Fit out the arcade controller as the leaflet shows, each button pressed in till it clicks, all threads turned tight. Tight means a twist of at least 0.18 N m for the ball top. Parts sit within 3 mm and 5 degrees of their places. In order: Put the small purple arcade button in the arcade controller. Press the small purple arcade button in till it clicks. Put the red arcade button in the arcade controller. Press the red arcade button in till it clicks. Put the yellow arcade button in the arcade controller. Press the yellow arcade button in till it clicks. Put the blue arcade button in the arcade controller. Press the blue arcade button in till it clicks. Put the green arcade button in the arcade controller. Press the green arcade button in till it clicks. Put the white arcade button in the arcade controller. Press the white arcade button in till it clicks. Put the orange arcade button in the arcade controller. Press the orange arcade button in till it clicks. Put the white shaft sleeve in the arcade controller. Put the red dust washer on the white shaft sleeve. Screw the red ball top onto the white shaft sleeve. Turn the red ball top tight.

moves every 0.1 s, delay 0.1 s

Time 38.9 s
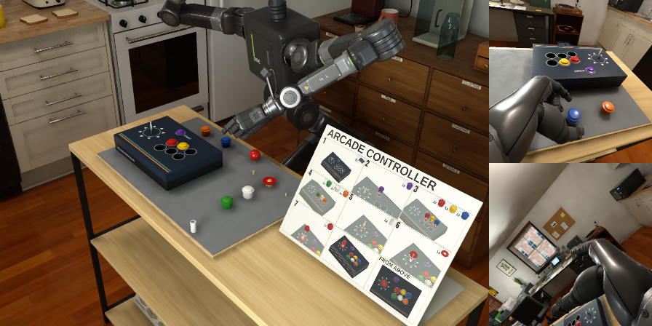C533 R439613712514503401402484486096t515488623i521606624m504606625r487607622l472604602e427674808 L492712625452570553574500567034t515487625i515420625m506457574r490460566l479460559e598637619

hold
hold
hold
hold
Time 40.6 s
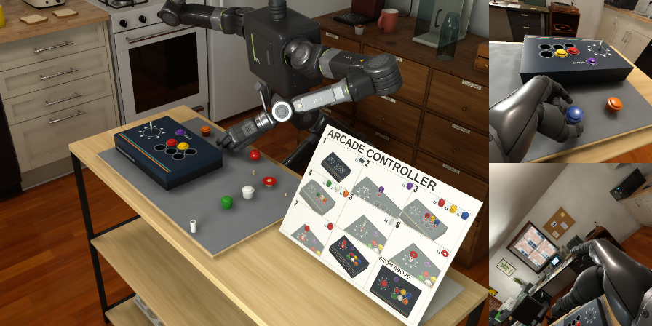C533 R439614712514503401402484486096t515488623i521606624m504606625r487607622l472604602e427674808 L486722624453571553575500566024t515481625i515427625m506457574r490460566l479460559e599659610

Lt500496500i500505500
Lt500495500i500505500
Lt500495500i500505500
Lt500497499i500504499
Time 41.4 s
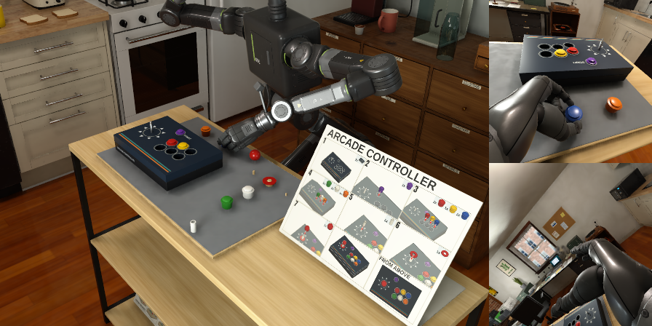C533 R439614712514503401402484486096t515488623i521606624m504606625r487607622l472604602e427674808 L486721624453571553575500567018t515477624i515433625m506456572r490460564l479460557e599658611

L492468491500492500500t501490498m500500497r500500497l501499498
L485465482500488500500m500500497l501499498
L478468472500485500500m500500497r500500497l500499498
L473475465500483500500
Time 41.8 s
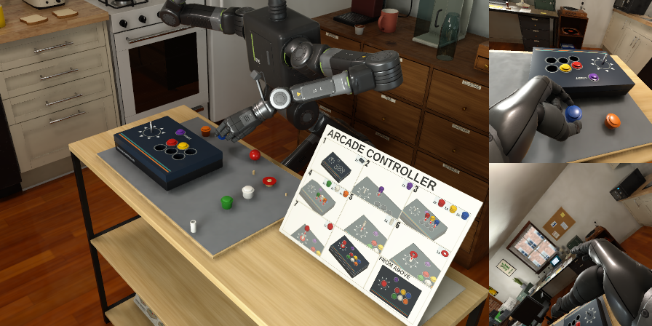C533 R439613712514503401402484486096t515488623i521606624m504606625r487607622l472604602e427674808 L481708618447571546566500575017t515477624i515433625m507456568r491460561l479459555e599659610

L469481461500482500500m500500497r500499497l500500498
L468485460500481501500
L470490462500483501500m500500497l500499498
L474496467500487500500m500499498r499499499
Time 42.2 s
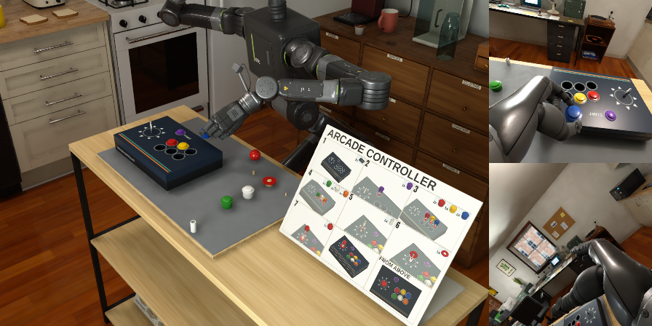C533 R439614712514503401402484486096t515488623i521606624m504606625r487607622l472604602e427674808 L469701602437570532545500589017t515477624i515433625m507456565r491459557l479459552e587675602

L480504477499491500500
L487510486499494500500
L494508494r500499499l500500499
L499503498
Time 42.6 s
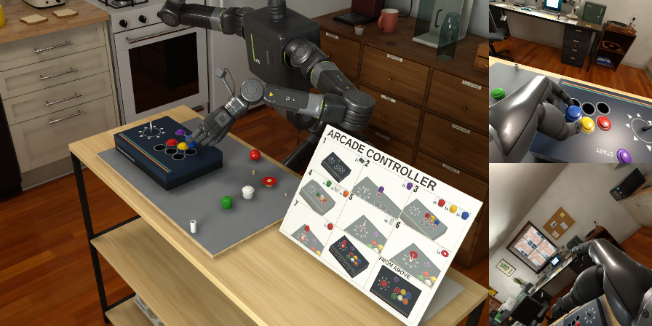C533 R439614712514503401402484486096t515488623i521606624m504606625r487607622l472604602e427674808 L461703592434571524534500594018t515477624i515433625m507455563r490458557l478458552e580684600

hold
hold
hold
hold
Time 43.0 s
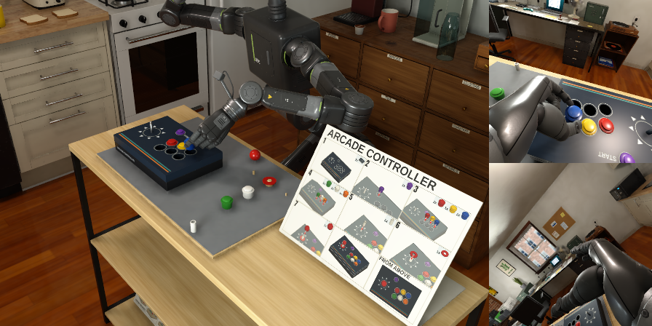C533 R439614712514503401402484486096t515488623i521606624m504606625r487607622l472604602e427674808 L461704592433571524534500594018t515477624i515433625m507455563r490458556l478458551e580684600

hold
hold
L501498502
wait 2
L500499501
hold
L500502501
L500508500
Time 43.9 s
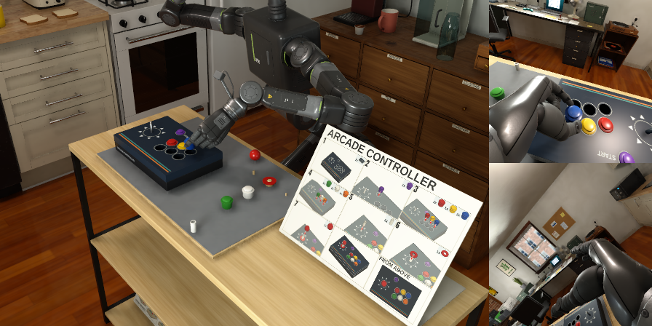C533 R439614712514503401402484486096t515488623i521606624m504606625r487607622l472604602e427674808 L461704592433571524534500594018t515477624i515433625m507455563r490458556l478458551e580684600

L501513500
L501515500
L500511501
L500506501
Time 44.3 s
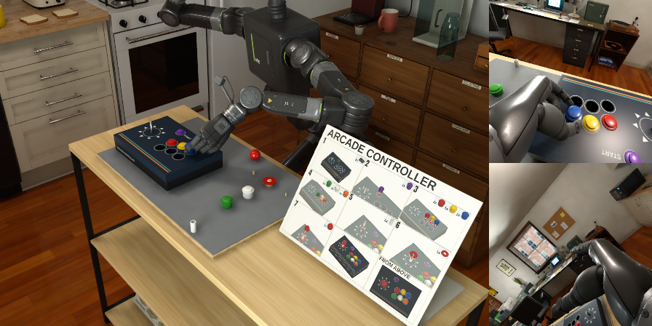C533 R439614712514503401402484486096t515488623i521606624m504606625r487607622l472604602e427674808 L461709592433571524534500594018t515477624i515433625m507455563r490458556l478458551e580684600

hold
hold
hold
L500498501t500495499i501505499
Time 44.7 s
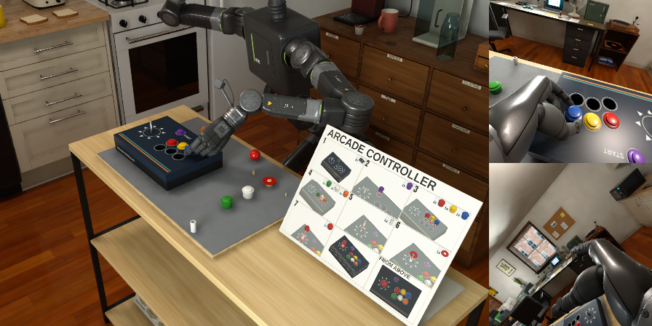C533 R439614712514503401402484486096t515488623i521606624m504606625r487607622l472604602e427674808 L461710592433571524534500594018t516477624i515433625m507455563r490458556l478458551e580684600

Lt499500500i500501500
L500497501t500501500i500499500
L501496501t500502500i500498500
L501494501t500502500i500498500
L501492502501500500500t500503500i500497500
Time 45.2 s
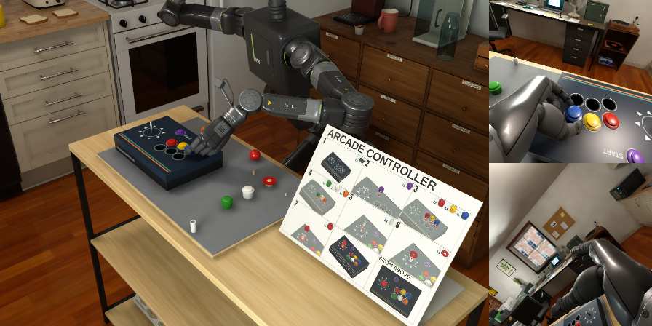C533 R439614712514503401402484486096t515488623i521606624m504606625r487607622l472604602e427674808 L461709592433571524534500594021t515479624i515431626m507455563r490458556l478458551e580684600

L502488506506500498500t500508500i500491500m500501504r500500503l500501503
L504485511511500496500i500490500m500500506r500501504
L506489516515500494500t500505500m500500506r500503504l501502506
L507496518515500494500m500500506r500501505l500501503
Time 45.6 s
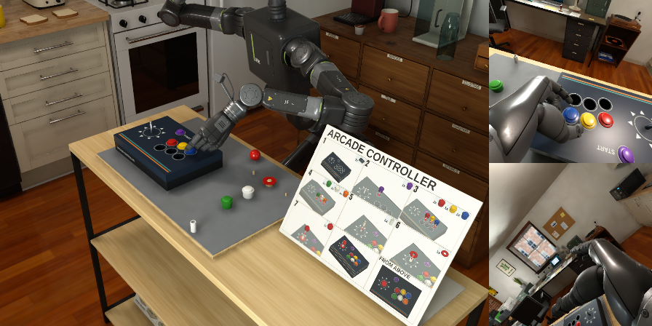C533 R439614712514503401402484486096t515488623i521606624m504606625r487607622l472604602e427674808 L462705595436570531534489594032t515486624i515421626m507456568r490458559l478459553e579683600

L505504513510501496500m500501505l500500503
L503510506r500500504l500500502
L501513501m500500502r500500502
L501515501501500499500r500500502l501500501
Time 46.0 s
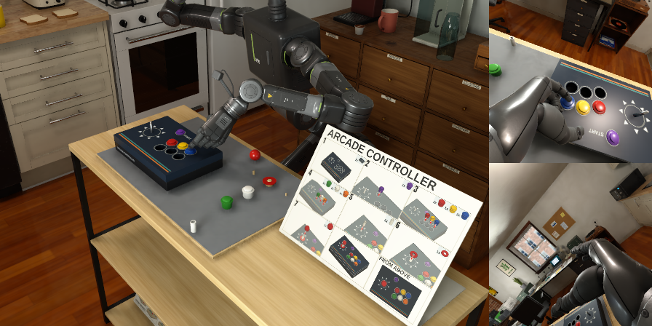C533 R439613712514503401402484486096t515488623i521606624m504606625r487607622l472604602e427674808 L464706600439568540533477591033t515487624i516421626m507457573r490460564l478460558e580683600

L500514502l501500501
Lr500500501
Li497496500
Ll500501501
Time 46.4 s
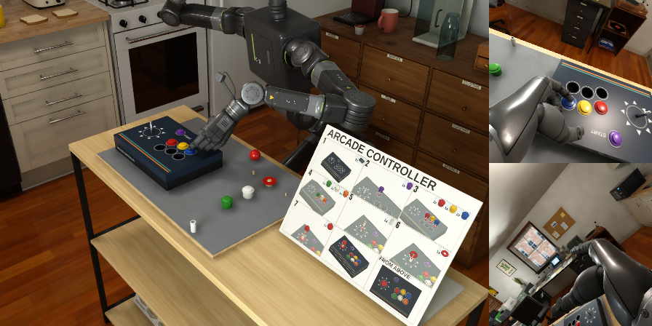C533 R439613712514503401402484486096t515488623i521606624m504606625r487607622l472604602e427674808 L464707599437568538533479592033t515487624i518422625m507456574r490460566l479460559e581683600

Li496495500
L499508502i495495500
L499502502i495494500
L501497497502500497500i494494500
L507496489501499498500i494495500
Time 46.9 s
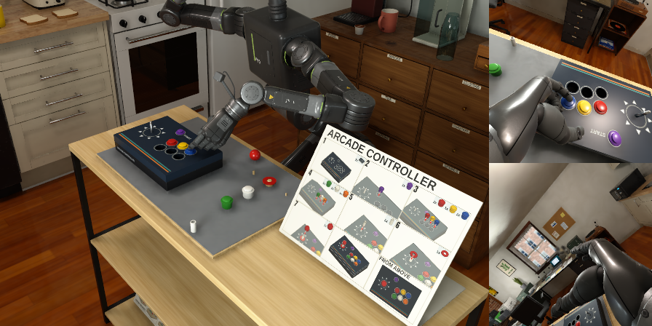C533 R439614712514503401402484486096t515488623i521606624m504606625r487607622l472604602e427674808 L464706600439568539533477591034t515487624i516420625m507456574r490460566l479461560e580683600

L514496478499497499500
L520499468497494500500
L523500462495492501500i501502500
L526502459494490501500i502503500
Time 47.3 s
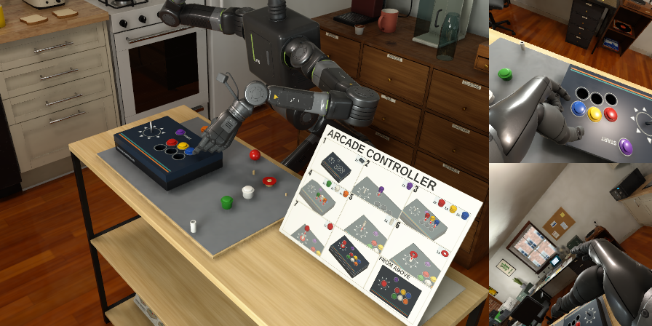C533 R439614712514503401402484486096t515488623i521606624m504606625r487607622l472604602e427674808 L470706589437570534528479594036t515487624i513416625m507456574r490460566l479461560e587675602

L526503458493489502500i502503500
L526505458492488501500
L526505458492488501500i501501500e512485508
L525506459493489501500
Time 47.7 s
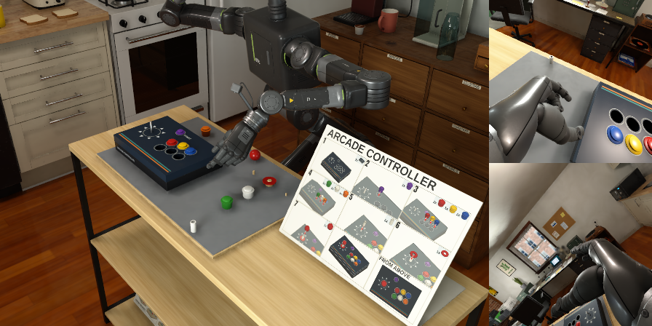C533 R439613712514503401402484486096t515488623i521606624m504606625r487607622l472604602e427674808 L481708571432571517513490599034t515487624i515419625m507456574r490460566l479461560e594666606

L523506460493490501500
L521507464494491501500
L516507470496494501500
L511507476497496501500
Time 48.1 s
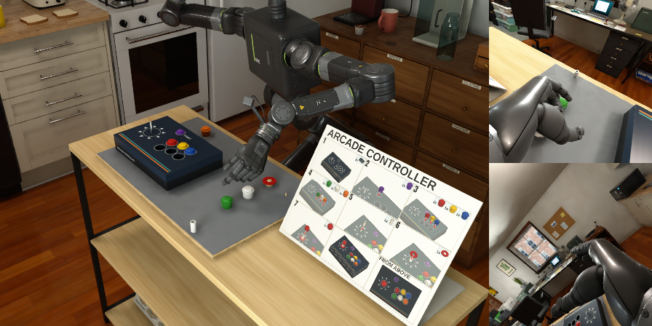C533 R439613712514503401402484486096t515488623i521606624m504606625r487607622l472604602e427674808 L490711554429571501500498600034t515487624i515419625m507456574r490460566l479461560e596664608

L505506485
L502503494
hold
hold
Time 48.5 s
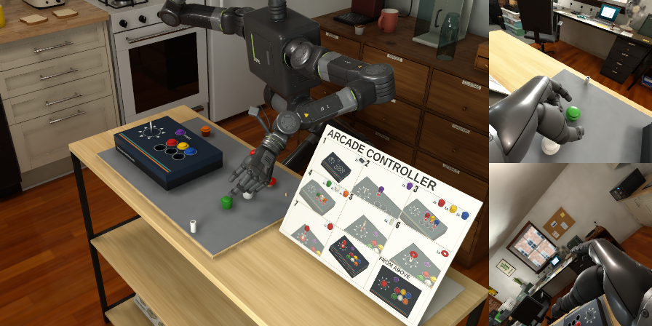C533 R439613712514503401402484486096t515488623i521606624m504606625r487607622l472604602e427674808 L492713549429570498498500600034t515487624i515419625m507456574r490460566l479461560e596664607

hold
L496509496500499499500t500495500i500505500
L493519490
L492521490i500505500
L495515493t500496500i500505500
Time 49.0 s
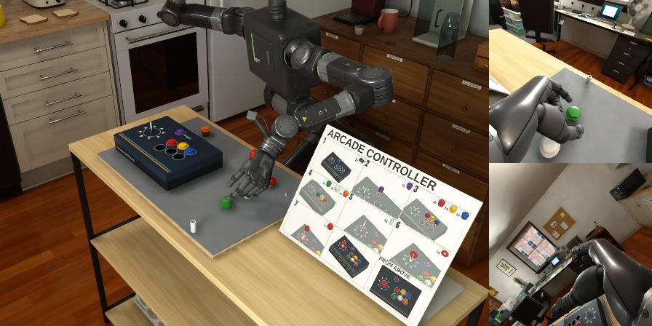C533 R439614712514503401402484486096t515488623i521606624m504606625r487607622l472604602e427674808 L491718546430571498497500600028t515483624i515424625m507456574r490460566l479461560e593669605

L498507498t500496500i500505500
Lt500496500i500505500
L500498501t500496500i500505500
Lt500496500i500505500
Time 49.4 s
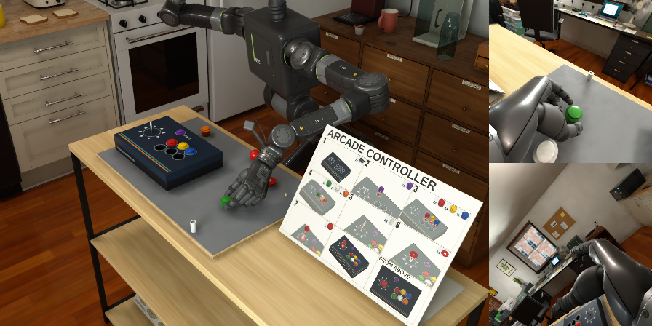C533 R439613712514503401402484486096t515488623i521606624m504606625r487607622l472604602e427674808 L490722545430571498497500600021t515479624i515429625m507456574r490460566l479461560e592671605

Lt500496500i500505500
Lt500498499i500503499
Lt500493498i501506498m500500498r500500498l500500498
L499493502t500491498i501508498m500500497r500500497l501500497
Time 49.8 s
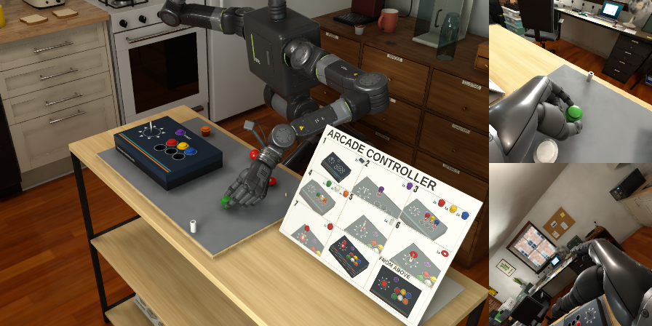C533 R439614712514503401402484486096t515488623i521606624m504606625r487607622l472604602e427674808 L490722544430571498497500600019t515478624i515432625m507456574r490460566l479461559e592671604

L498483504m500500497
L492473509m500500497r500500497l501499497
L484469518500501500500i501508498m500500497r500500497
L475473527500502500500m500500497l500500498
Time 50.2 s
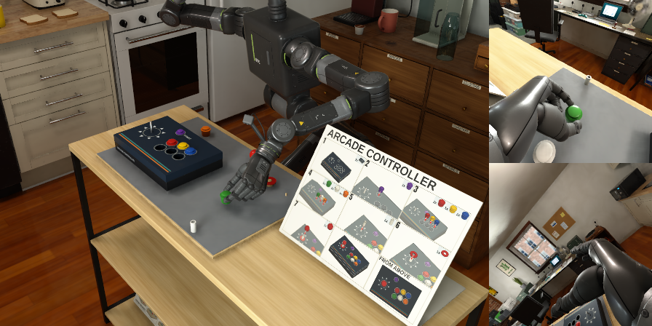C533 R439613712514503401402484486096t515488623i521606624m504606625r487607622l472604602e427674808 L488714547430571498497500600018t515477624i515432625m507456570r490460562l479461556e592670605

L469478534500502500500t501492499m500500497r500500497l500500498
L466485537500502500500
L464488538500503500500m500500497r500499497l500499498
L464490539
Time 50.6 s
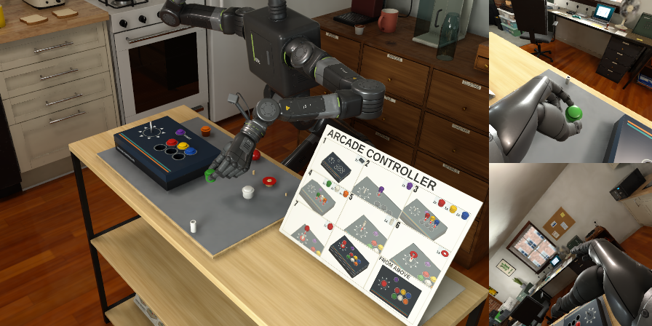C533 R439614712514503401402484486096t515488623i521606624m504606625r487607622l472604602e427674808 L475707560430571500500500600018t515477624i515433625m507456567r490460559l479460553e585679601

L464491539500502500500m500500497l500499498
L464493540500503501500m500499498r499499499
L464494539e459523495
L464495539500502500500
